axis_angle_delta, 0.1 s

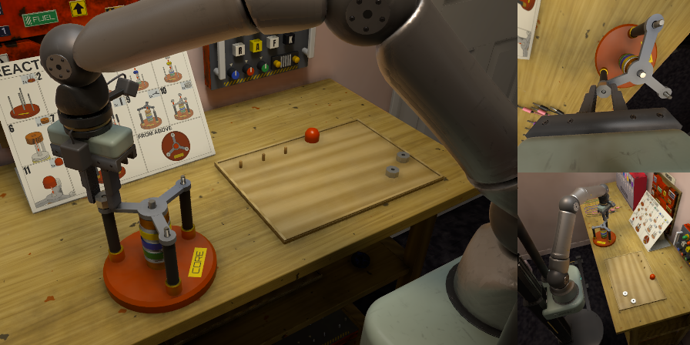R 418 479 1012, 0 0 -100, -79 -61 0, 26. Base. Camera -211 582 1479, 70 -42 -58, -51 -86 1

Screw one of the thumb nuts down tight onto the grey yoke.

rotation: 0.00 0.00 -1.00 25.5; gripper: 0.0
base: 0.0 0.0 0.0
